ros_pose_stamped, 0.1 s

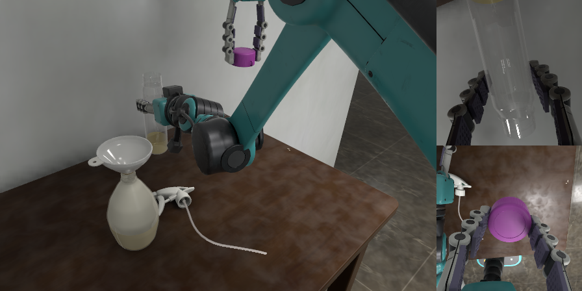R 682 -178 318, 0 0 -100, -29 -96 0, 51. L 846 -48 180, 95 -18 -27, 19 98 0, 53. Camera 182 336 524, 63 -57 -52, -65 -76 3
right_pose: {position: {x: 0.6818, y: -0.1776, z: 0.3177}, orientation: {x: -0.989, y: 0.147, z: 0.001, w: 0.001}}
right_gripper: {position: 0.0514}
left_pose: {position: {x: 0.8463, y: -0.0484, z: 0.1796}, orientation: {x: 0.074, y: 0.793, z: -0.058, w: 0.602}}
left_gripper: {position: 0.0530}

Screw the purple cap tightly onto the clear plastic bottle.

right_pose: {position: {x: 0.6905, y: -0.1607, z: 0.3161}, orientation: {x: -0.991, y: 0.134, z: 0.025, w: 0.005}}
right_gripper: {position: 0.0421}
left_pose: {position: {x: 0.8012, y: -0.0662, z: 0.1949}, orientation: {x: 0.074, y: 0.791, z: -0.058, w: 0.605}}
left_gripper: {position: 0.0438}
